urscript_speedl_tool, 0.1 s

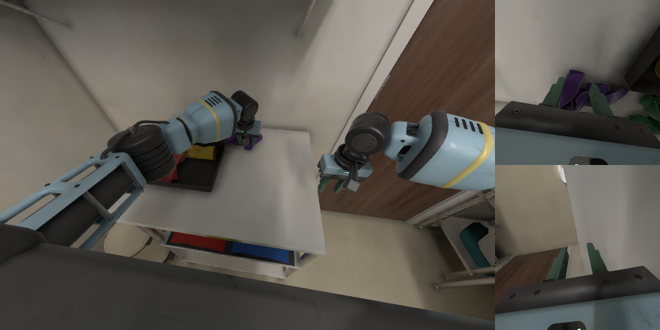R 248 428 271, -1 100 -1, -99 0 11, 36. L -2 473 531, 5 96 28, -98 -1 21, 48. Base. Head 8 50. Camera 518, 0 76 65, 100 0 0

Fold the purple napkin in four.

speedl(in_tool([0.000, 0.000, 0.000, 0.00, 0.00, 0.00]), a=5) # right
rq_move(172) # right
speedl(in_tool([0.005, -0.012, 0.040, 0.08, -0.02, -0.03]), a=5) # left
rq_move(144) # left
set_base([0.000, 0.000, 0.00])
set_head([0.00, 0.00])
